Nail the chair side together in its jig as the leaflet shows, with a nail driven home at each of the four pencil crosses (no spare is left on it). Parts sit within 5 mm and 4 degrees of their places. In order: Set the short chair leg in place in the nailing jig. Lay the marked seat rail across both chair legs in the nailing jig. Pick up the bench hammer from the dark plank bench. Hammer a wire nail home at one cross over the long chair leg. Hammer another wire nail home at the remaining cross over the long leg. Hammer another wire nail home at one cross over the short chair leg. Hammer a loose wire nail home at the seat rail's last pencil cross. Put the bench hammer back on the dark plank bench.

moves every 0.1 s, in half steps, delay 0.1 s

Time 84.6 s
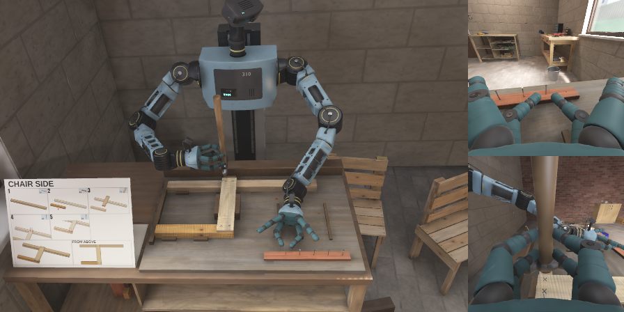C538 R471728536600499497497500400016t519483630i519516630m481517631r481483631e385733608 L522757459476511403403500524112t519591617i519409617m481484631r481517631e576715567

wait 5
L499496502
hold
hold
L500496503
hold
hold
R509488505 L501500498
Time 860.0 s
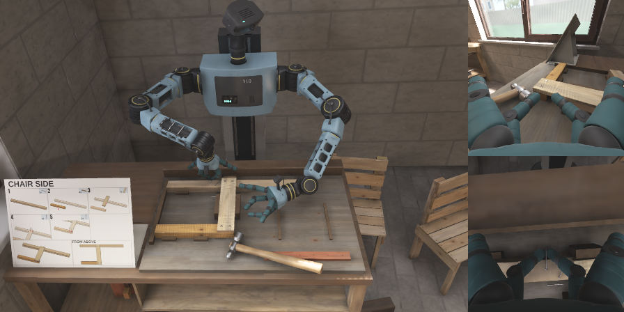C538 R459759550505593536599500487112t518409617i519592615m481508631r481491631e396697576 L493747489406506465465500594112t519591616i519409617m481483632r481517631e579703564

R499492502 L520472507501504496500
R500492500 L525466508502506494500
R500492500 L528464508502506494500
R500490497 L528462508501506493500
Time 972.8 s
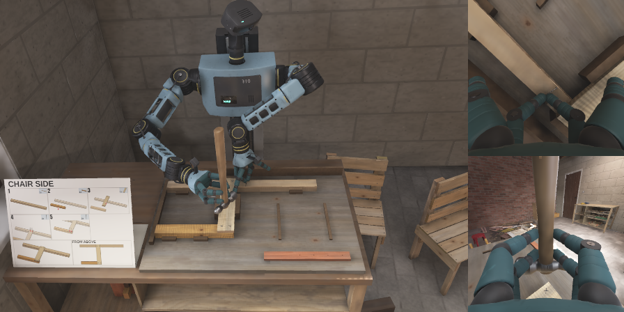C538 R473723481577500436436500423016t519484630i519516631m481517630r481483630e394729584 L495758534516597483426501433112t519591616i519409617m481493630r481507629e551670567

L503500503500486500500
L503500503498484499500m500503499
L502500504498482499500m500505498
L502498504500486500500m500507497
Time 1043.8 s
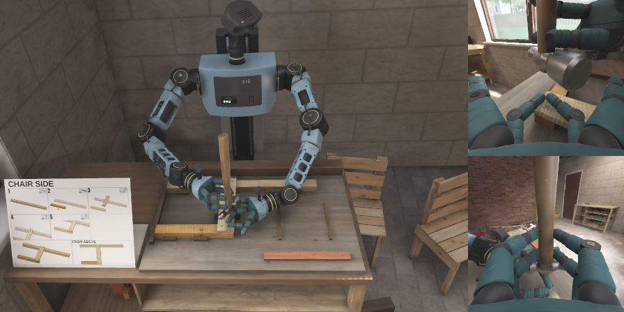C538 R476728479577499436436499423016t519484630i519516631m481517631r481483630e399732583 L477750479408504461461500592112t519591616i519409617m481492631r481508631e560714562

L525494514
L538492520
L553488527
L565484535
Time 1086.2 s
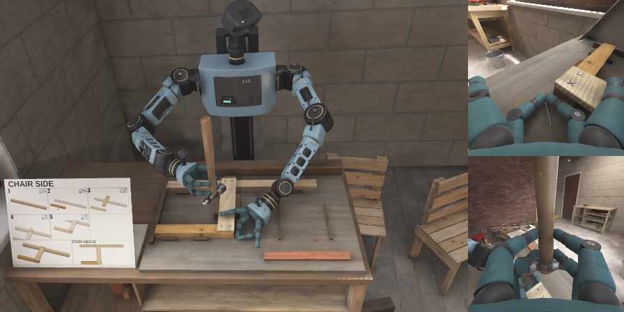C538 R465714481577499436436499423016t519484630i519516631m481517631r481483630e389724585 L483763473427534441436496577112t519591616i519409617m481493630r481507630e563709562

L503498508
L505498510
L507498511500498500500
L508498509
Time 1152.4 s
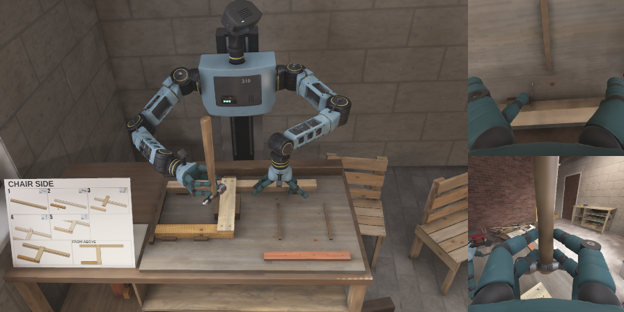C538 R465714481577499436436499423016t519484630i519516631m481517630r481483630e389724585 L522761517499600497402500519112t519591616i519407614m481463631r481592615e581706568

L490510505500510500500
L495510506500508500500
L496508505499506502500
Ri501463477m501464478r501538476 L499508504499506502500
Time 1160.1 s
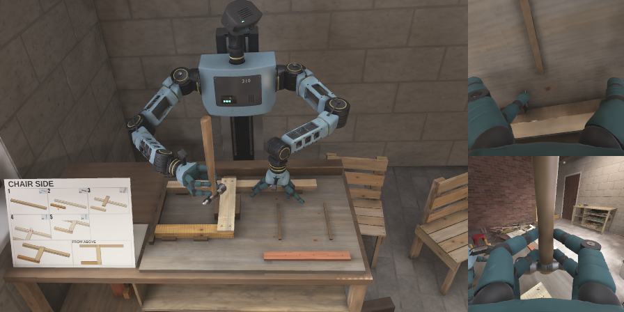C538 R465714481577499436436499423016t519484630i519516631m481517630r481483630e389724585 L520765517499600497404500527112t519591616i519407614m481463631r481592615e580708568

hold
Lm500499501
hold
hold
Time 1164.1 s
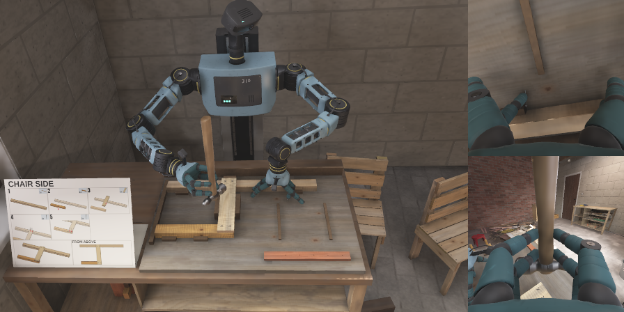C538 R465714481577499436436499423016t519484630i519516631m481517630r481483630e389724585 L521766517499600497404500527112t519591616i519407614m481462630r481592615e580708568

Ri501463476m501464478r501538475 Lm500501501
Ri501463477m501464478r501538475 Lm500502502
Ri501463477m501464478r501538475
Ri501463477m501464478r501538475
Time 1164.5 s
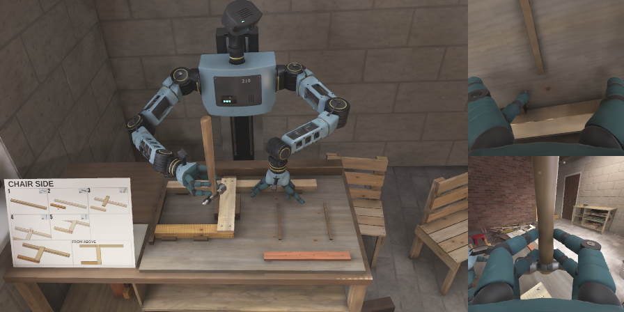C538 R465714481577499436436499423016t519484630i519516631m481517630r481483630e389724585 L521766517499600497404500527112t519591616i519407614m481463632r481592615e580708568

Ri501463476m501464478r501538475 L500500500m500502501
Ri501463476m501464478r501538475 L500500497m500502500
Ri501463477m501464478r501538475 L497500495m500502499
Ri501463477m501464478r501538475 L497502492m500501498
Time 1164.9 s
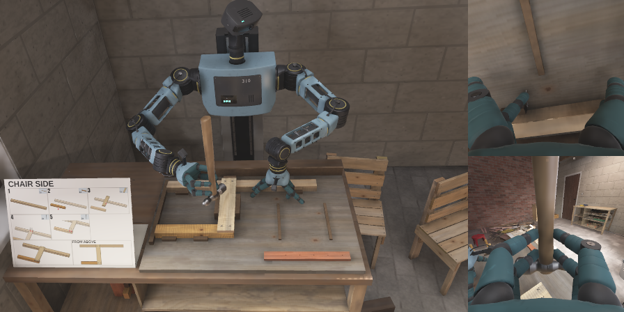C538 R465714481577499436436499423016t519484630i519516631m481517630r481483630e389724585 L520765517499600497404500527112t519591616i519407614m481464632r481592615e580708568

Ri501463477m501464478r501538475 L497500492m500498498
Ri501463477m501464478r501538475 L498500493m500497498
Ri501463477m501464478r501538475 L498498493m500496498
Ri501463477m501464478r501538475 L497498492m500499500
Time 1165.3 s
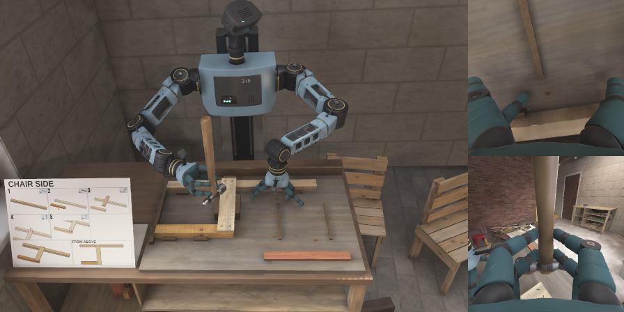C538 R465714481577499436436499423016t519484630i519516631m481517630r481483630e389724585 L520766515499600497404500527112t519591616i519407614m481462630r481592615e578708567

Ri501463477m501464478r501538475 L498498490m500501501
Ri501463477m501464478r501538475 L498498490
Ri501463476m501464478r501538475 L498498493
Ri501463476m501464478r501538475 L498498493m500501501
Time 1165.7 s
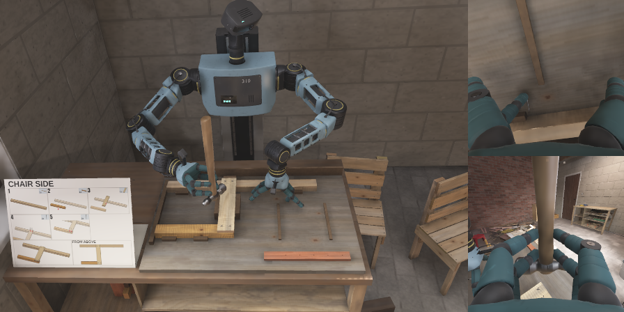C538 R465714481577499436436499423016t519484630i519516631m481517630r481483630e389724585 L519766513499600497404500527112t519591616i519407614m481462630r481592615e577708566

Ri501463477m501464478r501538475 L498498493
Ri501463477m501464478r501538475 L497500492
Ri501463477m501464478r501538475 L498500493
Ri501463477m501464478r501538475 L498500493
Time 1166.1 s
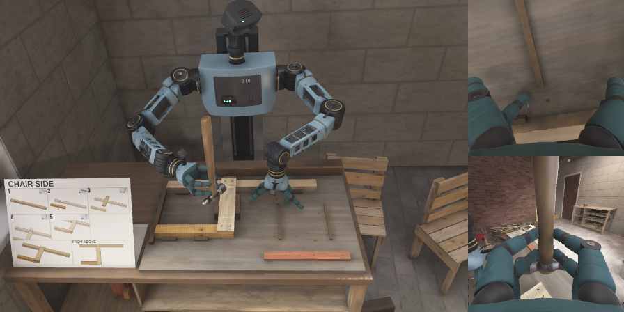C538 R465714481577499436436499423016t519484630i519516631m481517630r481483630e389724585 L519766511499600497404500527112t519591616i519407614m481463631r481592615e576708566

Ri501463477m501464478r501538475
Ri501463476m501464478r501538475
Ri501463476m501464478r501538475
Ri501463477m501464478r501538475
Ri501463477m501464478r501538475
Ri501463477m501464478r501538475
Ri501463477m501464478r501538475 L500496503
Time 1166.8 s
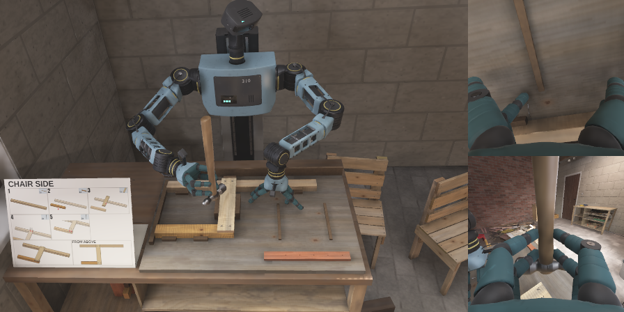C538 R465714481577499436436499423016t519484630i519516631m481517630r481483630e389724585 L518766510499600497404500527112t519591616i519407614m481463631r481592615e574708565

Ri501463477m501464478r501538475 L500494503
Ri501463476m501464478r501538475 L505492504500498500500
Ri501463476m501464478r501538475 L510490506498496499500
Ri501463477m501464478r501538475 L518490510500496497500
Ri501463477m501464478r501538475 L525492514498494496500
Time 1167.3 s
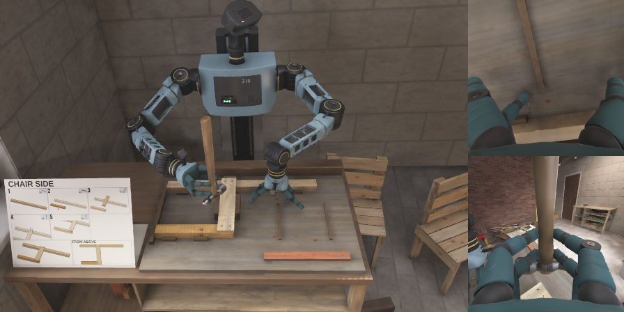C538 R465714481577499436436499423016t519484630i519516631m481517630r481483630e389724585 L519765510500600496403500526112t519591616i519407614m481463631r481592615e576707566

Ri501463477m501464478r501538475 L530492515500492494500
Ri501463477m501464478r501538475 L531494516500492494500
Ri501463477m501464478r501538475 L531494516501492496500
Ri501463476m501464478r501538475 L531494516500492497500
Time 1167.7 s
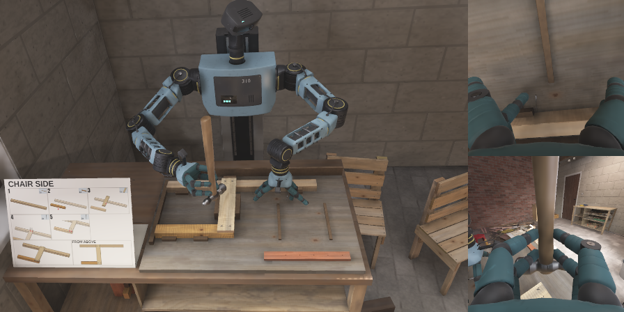C538 R465714481577499436436499423016t519484630i519516631m481517630r481483630e389724585 L524764513503600496402504521112t519591616i519407614m481463631r481592615e580706568

Ri501463476m501464478r501538475 L532492515500490497500
Ri501463477m501464478r501538475 L531492516500492494500
Ri501463477m501464478r501538475 L530494515500492494500
Ri501463477m501464478r501538475 L525496514501494496500
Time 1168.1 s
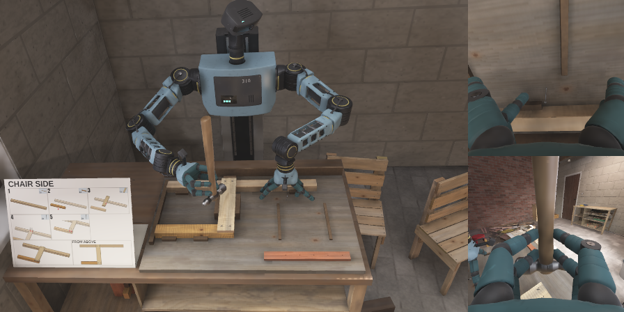C538 R465714481577499436436499423016t519484630i519516631m481517630r481483630e389724585 L529763515505600496402505517112t519591616i519407614m481463631r481592615e583706569

Ri501463477m501464479r501538475 L518496510
Ri501463477m501464479r501538475
Ri501463477m501464478r501538475
Ri501463476m501464478r501538475
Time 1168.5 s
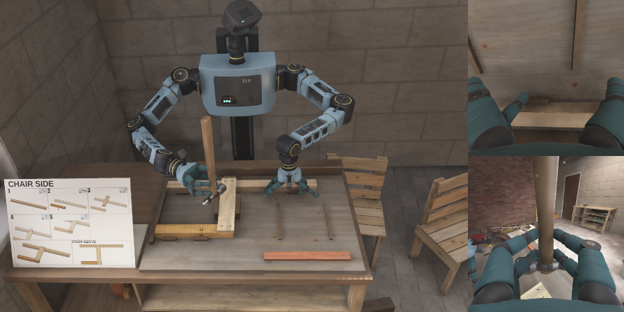C538 R465714481577499436436499423016t519484630i519516631m481517631r481483630e389724585 L533762516507600497401507514112t519591616i519407614m481463631r481592615e585706571

Ri501463476m501464478r501538475
Ri501463476m501464478r501538475 Lm500504500r500498502
Ri501463477m501464478r501538475 Lm500511501r500488509
Ri501463477m501464478r501538475 Lm500509501r500486510
Ri501463477m501464478r501538475 Lm500509501r500486509
Ri501463476m501464478r501538475 Lm500509500r500485508
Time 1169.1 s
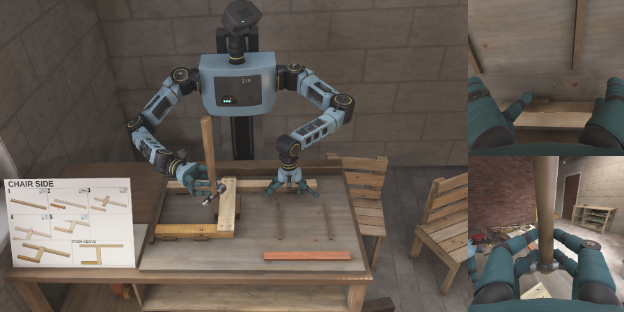C538 R465714481577499436436499423016t519484630i519516631m481517631r481483630e389724585 L533762516507600497401507514112t519591616i519407614m481470632r481584622e585706571

Ri501463476m501464478r501538475 Lm500510500r500485508
Ri501463476m501464478r501538475 Lm500510500r500484507
Ri501463477m501464478r501538475 Lm500510499r500484506
Ri501463477m501464478r501538475 Lm500509499r500484505
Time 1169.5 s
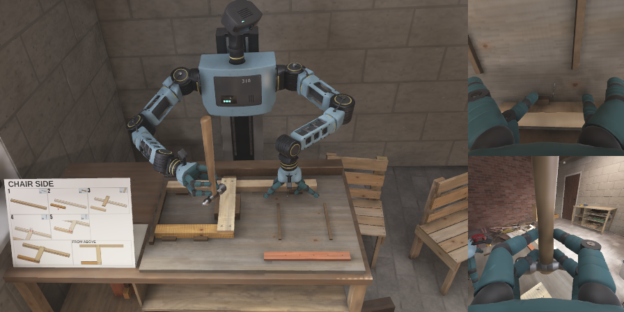C538 R465714481577499436436499423016t519484630i519516631m481517631r481483630e389724585 L533762516507600497401507514112t519591616i519407614m481480632r481567631e585706571

Ri501463477m501464478r501538475 Lm500506499r500483504
Ri501463476m501464478r501538475 Lr500483503
Ri501463476m501464478r501538475 Lr500483502
Ri501463477m501464478r501538475 Lr500483501
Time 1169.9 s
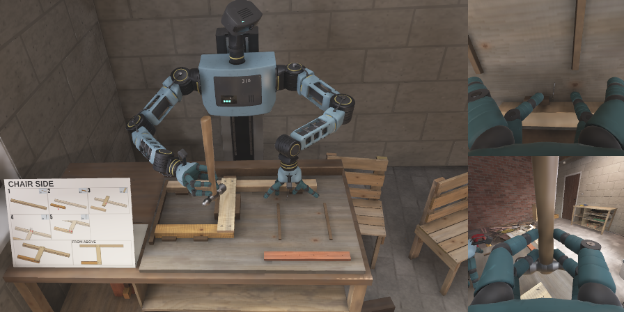C538 R465714481577499436436499423016t519484630i519516631m481517631r481483630e389724585 L533762516507600497401507514112t519591616i519407614m481488631r481549636e585706571

Ri501463477m501464478r501538475 Lr500483500
Ri501463477m501464478r501538475 Lr500483499
Ri501463476m501464478r501538475 Lr500484498
Ri501463477m501464478r501538475 Lr500488498
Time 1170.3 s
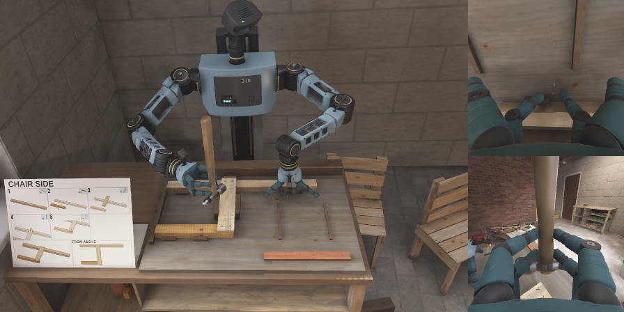C538 R465714481577499436436499423016t519484630i519516631m481517631r481483630e389724585 L533762516507600497401507514112t519591616i519407614m481489631r481527637e585706571

Ri501463477m501464478r501538475 Lr500491497
Ri501463477m501464478r501538475 Lr500493497
Ri501463477m501464478r501538475 Lr500494497
Ri501463477m501464478r501538475 Lr500494497
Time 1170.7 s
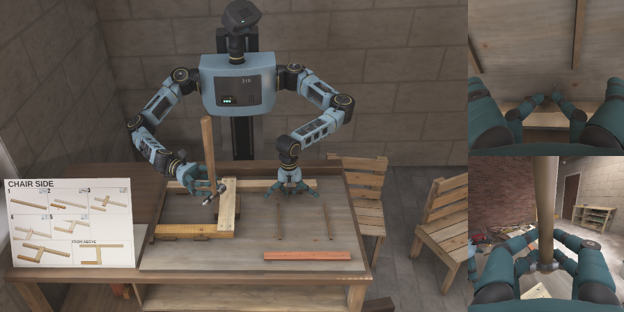C538 R465714481577499436436499423016t519484630i519516631m481517631r481483630e389724585 L533762516507600497401507514112t519591616i519407614m481489631r481517634e585706571

Ri501463477m501464478r501538475 Lr500496498
Ri501463477m501464478r501538475
Ri501463477m501464478r501538475
Ri501463477m501464478r501538475
Ri501463477m501464478r501538475
Ri501463477m501464478r501538475
Ri501463477m501464478r501538475
Ri501463477m501464478r501538475
Ri501463477m501464478r501538475
Ri501463477m501464478r501538475
Ri501463477m501464478r501538475
Ri501463477m501464478r501538475
Ri501463477m501464478r501538475
Ri501463477m501464478r501538475 Lm500505499r500495499
Ri501463477m501464478r501538475
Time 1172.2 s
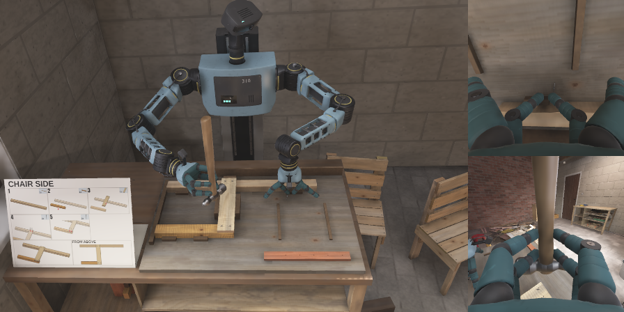C538 R465714481577499436436499423016t519484630i519516631m481517631r481483630e389724585 L533762516507600497401507514112t519591616i519407614m481489631r481511631e585706571

Ri501463477m501464478r501538475
Ri501463477m501464478r501538475
Ri501463477m501464478r501538475
Ri501463477m501464478r501538475
Ri501463477m501464478r501538475
Ri501463477m501464478r501538475
Ri501463477m501464478r501538475
Ri501463477m501464478r501538475
Ri501463477m501464478r501538475
Ri501463477m501464478r501538475
Ri501463477m501464478r501538475
Ri501463477m501464478r501538475
Ri501463477m501464478r501538475
Ri501463477m501464478r501538475 L500504503
Ri501463477m501464478r501538475 L500510506
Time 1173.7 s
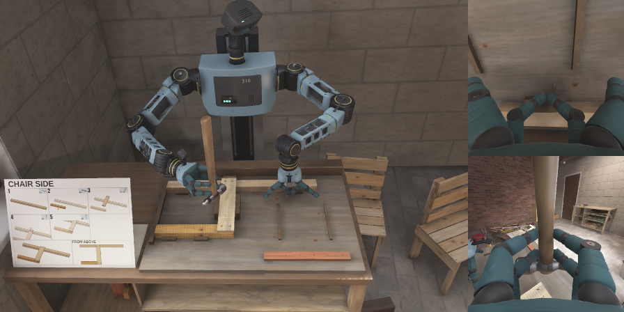C538 R465714481577499436436499423016t519484630i519516631m481517631r481483630e389724585 L533762516507600497401507514112t519591616i519407614m481493630r481507631e585706571

Ri501463477m501464478r501538475 L499512507
Ri501463477m501464478r501538475 L499512504
Ri501463477m501464478r501538475 L500510503
Ri501463477m501464478r501538475 L500508503
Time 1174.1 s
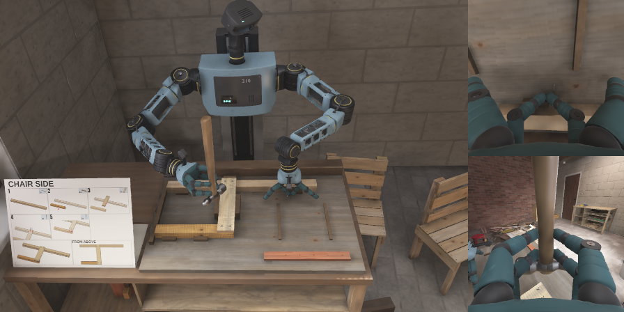C538 R465714481577499436436499423016t519484630i519516631m481517631r481483630e389724585 L533765517507600497401507514112t519591616i519407614m481493630r481507631e585707571

Ri501463477m501464478r501538475 L497506503500498500500
Ri501463477m501464478r501538475 L495502503
Ri501463477m501464478r501538475 L492500503500496500500
Ri501463477m501464478r501538475 L490498505
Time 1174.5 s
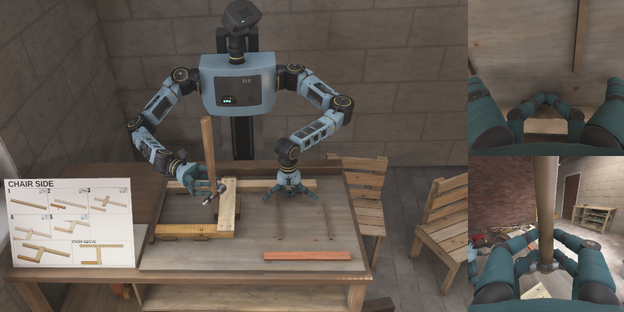C538 R465714481577499436436499423016t519484630i519516631m481517631r481483630e389724585 L532766517507600497401507513112t519591616i519407614m481493630r481507630e585707570

Ri501463477m501464478r501538475 L489500504
Ri501463477m501464478r501538475 L489500504497496500500
Ri501463477m501464478r501538475 L489500504
Ri501463477m501464478r501538475 L488498505500496500500
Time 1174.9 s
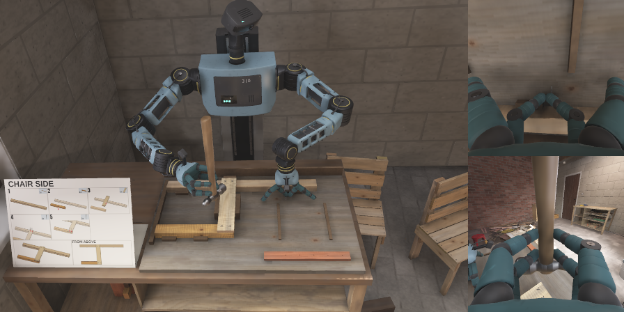C538 R465714481577499436436499423016t519484630i519516631m481517631r481483630e389724585 L530766517507600497401507511112t519591616i519407614m481493631r481506630e584707570

Ri501463477m501464478r501538475 L489500504500496500500
Ri501463477m501464478r501538475 L489500504
Ri501463477m501464478r501538475 L489498504500496500500
Ri501463477m501464478r501538475 L488498505
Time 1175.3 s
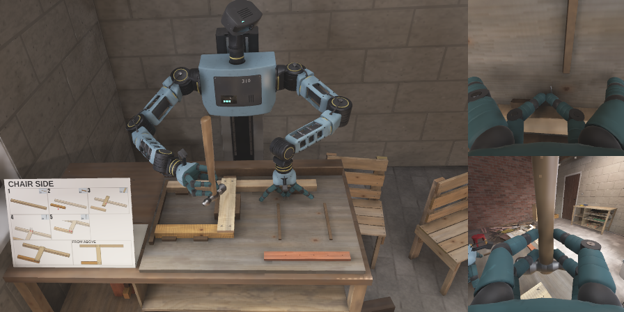C538 R465714481577499436436499423016t519484630i519516631m481517631r481483630e389724585 L528766517507600497401507508112t519591616i519407614m481493631r481507630e582707569

Ri501463477m501464478r501538475 L489498504
Ri501463477m501464478r501538475 L492496503500498500500e490494494
Ri501463477m501464478r501538476 L497494503e497490497
Ri501463477m501464478r501538476 L503490503e497494497
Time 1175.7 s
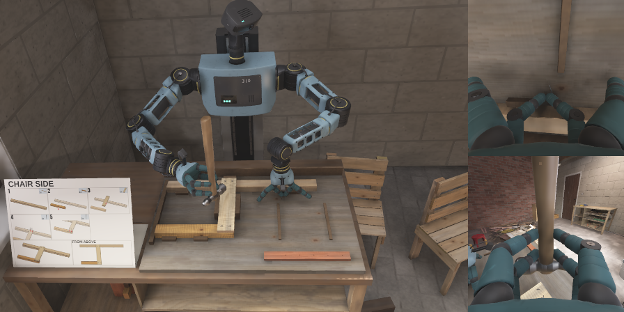C538 R465714481577499436436499423016t519484630i519516631m481517631r481483630e389724585 L526765518507600497401507507112t519591616i519407614m481493631r481507630e581707568

Ri501463477m501464478r501538475 L509484502e506492502
Ri501463477m501464478r501538475 L515478505e507494504
Ri501463477m501464478r501538475 L516476506e513490506
Ri501463477m501464478r501538476 L516476506e509494505
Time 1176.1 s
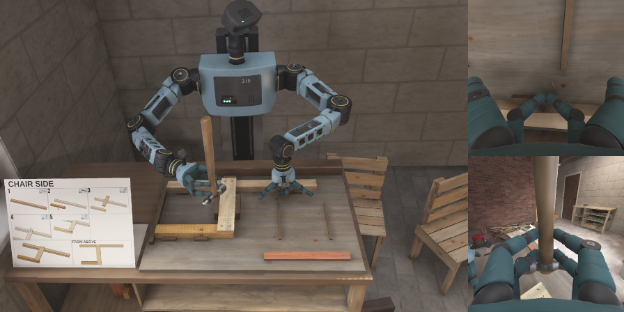C538 R465714481577499436436499423016t519484630i519516631m481517631r481483630e389724585 L528763518507600497401507507112t519591616i519407614m481493631r481507630e582705569

Ri501463477m501464478r501538476 L512484505e507494504
Ri501463477m501464478r501538475 L506490502e502496501
Ri501463477m501464478r501538475
Ri501463477m501464478r501538476
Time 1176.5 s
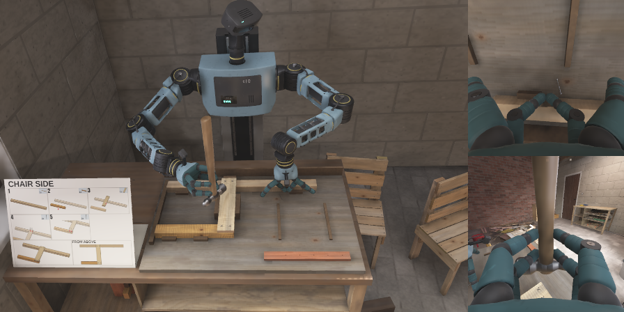C538 R465714481577499436436498423016t519484630i519516631m481517631r481483630e389724585 L530760518507600497400507507112t519591616i519407614m481493631r481507630e584704570

Ri501463477m501464478r501538476 L500498503
Ri501463477m501464478r501538476
Ri501463477m501464478r501538475 L497502500500488500500
Ri501463477m501464478r501538475 L494510498499476502500
Ri501463477m501464478r501538476 L491516498499466502500
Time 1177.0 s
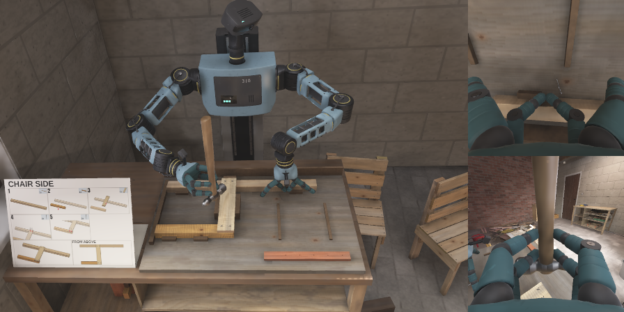C538 R465714481577499436436499423016t519484630i519516631m481517631r481483630e389724585 L529761518507600498400507503112t519591616i519407614m481493631r481507630e583704569

Ri501463477m501464478r501538476 L490518497498462499500
Ri501463477m501464478r501538476 L493516499498472499500
Ri501463477m501464478r501538476 L497514500500484500500
Ri501463477m501464478r501538476 L500512503
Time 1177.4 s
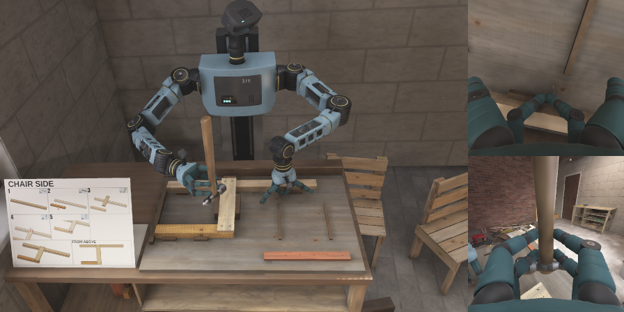C538 R465714481577499436436499423016t519484630i519516631m481517631r481483630e389724585 L528764517508600499401507485112t519591616i519407614m481493631r481507630e581706568

Ri501463477m501464478r501538476 L500508503
Ri501463477m501464478r501538476 L497504503500496500500
Ri501463477m501464478r501538476 L494502500500492500500
Ri501463477m501464478r501538476 L492500501500488500500
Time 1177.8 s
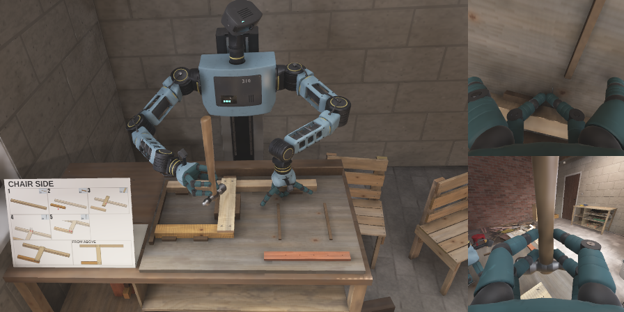C538 R465714481577499436436499423016t519484630i519516631m481517631r481483630e389724585 L528765517507600499402507481112t519591616i519407614m481493631r481507630e581707568

Ri501463477m501464478r501538476 L489498501498486499500
Ri501463477m501464478r501538476 L489498501498484499500
Ri501463477m501464478r501538476 L489500498500482500500
Ri501463477m501464478r501538476 L490500497499480502500
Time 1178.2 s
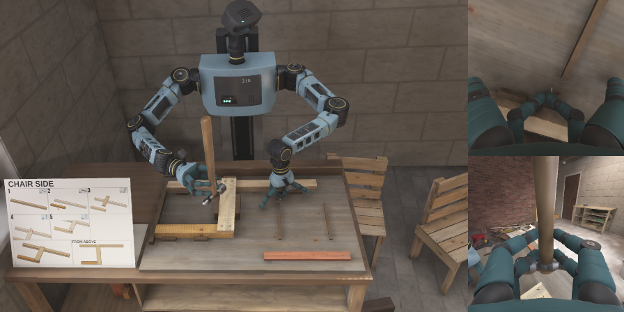C538 R465714481577499436436499423016t519484630i519516631m481517631r481483630e389724585 L526766517508600500404508472112t519591616i519407614m481493631r481507630e579707567

Ri501463477m501464478r501538476 L490498497499482502500
Ri501463477m501464478r501538476 L490498497500486500500
Ri501463477m501464478r501538476 L491498495500490500500
Ri501463477m501464478r501538476 L493498496500492500500
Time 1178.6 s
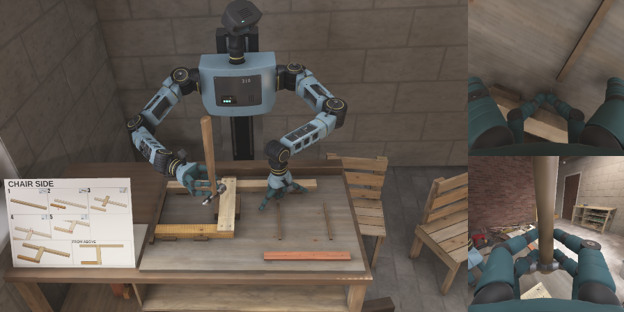C538 R465714481577499436436499423016t519484630i519516631m481517631r481483630e389724585 L524766516507600500407507463112t519591616i519407614m481493631r481507630e577707566

Ri501463477m501464478r501538476 L494498498
Ri501463477m501464478r501538476 L497494500
Ri501463477m501464478r501538476 L502492501
Ri501463477m501464478r501538476 L506484502498502499500
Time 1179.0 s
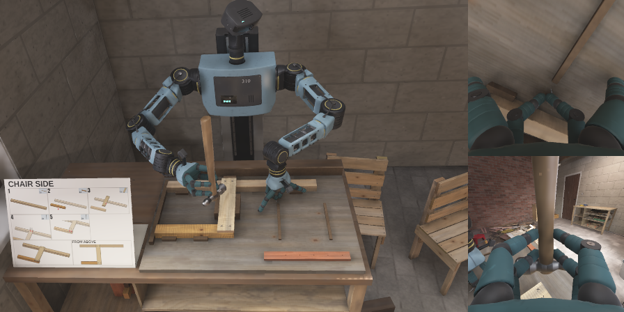C538 R465714481577499436436499423016t519484630i519516631m481517631r481483630e389724585 L523765515508600501409507460112t519591616i519407614m481493631r481507630e576707566

Ri501463477m501464478r501538476 L513478503498506499500
Ri501463477m501464478r501538475 L516474503500510500500
Ri501463477m501464478r501538475 L516476503500510500500
Rt499524488i501463477m501464478r501538476 L511482502500508500500
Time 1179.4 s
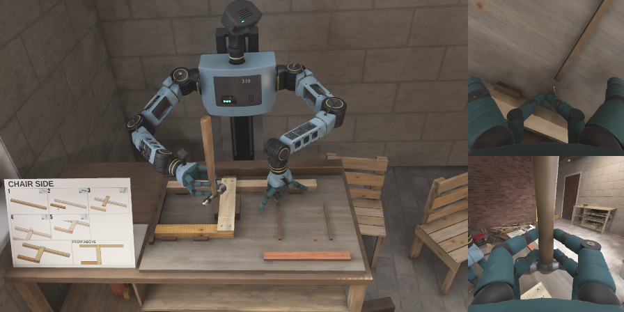C538 R465714481577499436436499423016t519484630i519516631m481517631r481483630e389724585 L525762515508600500407507463112t519591616i519407614m481493631r481507630e578705566

Ri501463477m501464478r501538476
Ri501463477m501463478r501538476
Ri501463477m501463478r501537476
Ri501463477m501463478r501537476
Ri501463477m501463478r501537476 Lt500489509i500501501
